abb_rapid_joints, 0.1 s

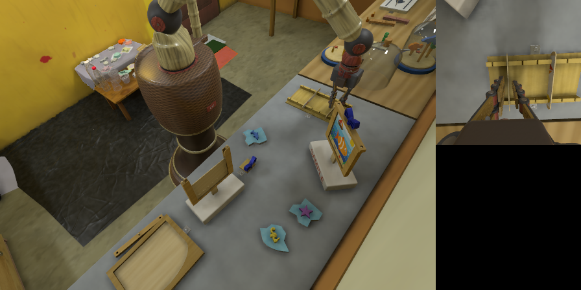R joints -25 40 30 68 -1 42 117, 665 285 836, -1 0 -100, -100 3 1, 18. Torso joints 262. Base. Camera 853 -519 1577, -48 38 -79, 74 66 -13
MoveAbsJ [-24.7,39.8,29.6,68.2,-0.5,41.6,116.9], vmax, fine, tool0;
g_MoveTo 18.0;
Set_torso [261.8];
Set_base [0.0,0.0,0.0];

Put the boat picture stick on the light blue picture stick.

MoveAbsJ [-24.7,39.9,29.7,68.2,-0.5,41.3,116.9], vmax, fine, tool0;
